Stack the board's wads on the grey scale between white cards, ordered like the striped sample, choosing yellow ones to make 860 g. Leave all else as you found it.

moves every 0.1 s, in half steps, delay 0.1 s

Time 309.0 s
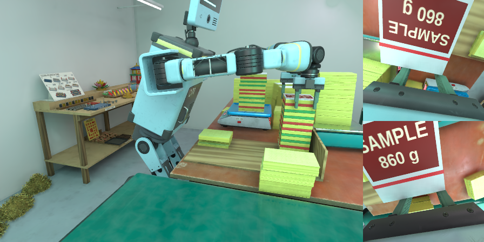C515 R631551485499600497594500466059e559500459 L636548532500600503406499533059e604496601

R500502516
L494494490
hold
L494494488
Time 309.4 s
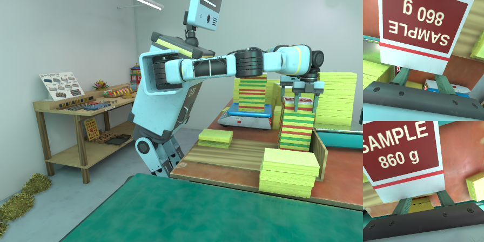C515 R630554485499600498594500466059e559501459 L636551532500600503406499533059e604497601

hold
R500492512 L496494490
R498492506 L498494496
R496492500 L500492504
R494494492 L504492512
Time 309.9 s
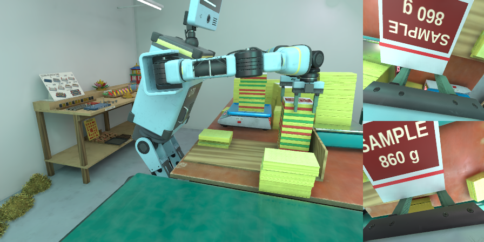C515 R630553485499600498594500467060e559501458 L636551532500600502406499534059e605497601

R490492484 L506494518
R482476488 L494478518
R470454497 L478454520
R446450507 L451448527
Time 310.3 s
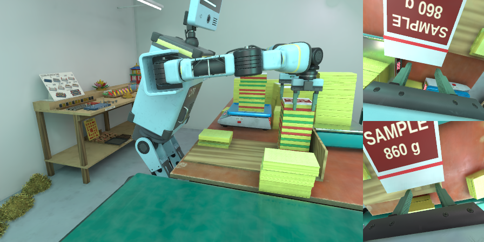C515 R627549483499600498594500467059e557500454 L635547536500600502406500534059e605496605

R424456514 L429454535e493468554
R412462516 L419462538e491470558
R408464518 L417466540e489472556
R408472520 L415470538
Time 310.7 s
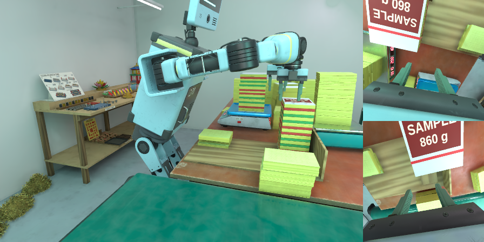C515 R610540486500600498594499467059e550494444 L620538543501600502406500534059e603489616

R410470520 L413468536
R414474520e467478469 L415474536
R422476520 L425478532
R452486513 L456486519
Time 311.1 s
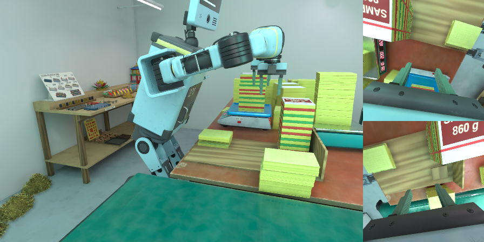C515 R591534490500600498594499467059e542490435 L602531551501600502406501534059e600485626

hold
R502502500502500502500
hold
L498500500
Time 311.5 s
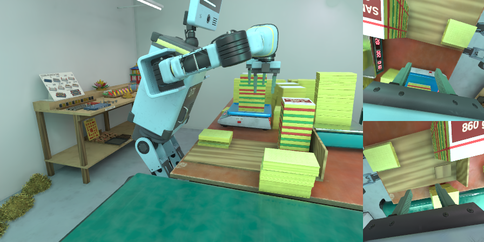C515 R587533491499600498594500467059e540489433 L599530553501600502406500534059e600483628

hold
hold
hold
hold
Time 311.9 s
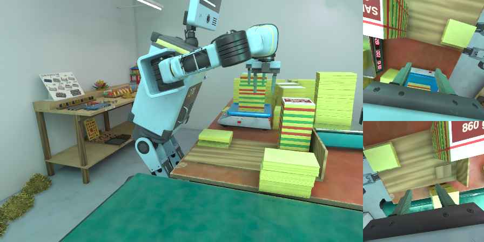C515 R587533491499600498594500467059e540489433 L598530553501600502406500534059e600483628

hold
hold
hold
hold
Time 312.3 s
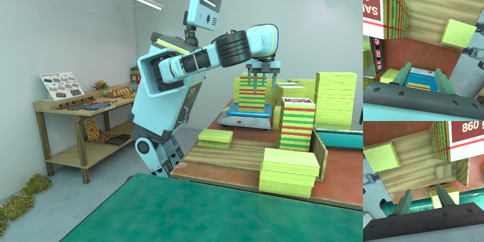C515 R587533491499600498594500467059e540489433 L598530553501600502406500534059e600483628

hold
hold
hold
hold
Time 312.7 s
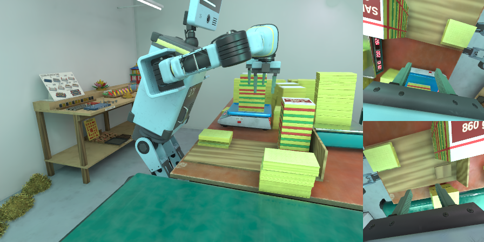C515 R587533491499600498594500467059e540489433 L598530553501600502406500534059e600483628

done
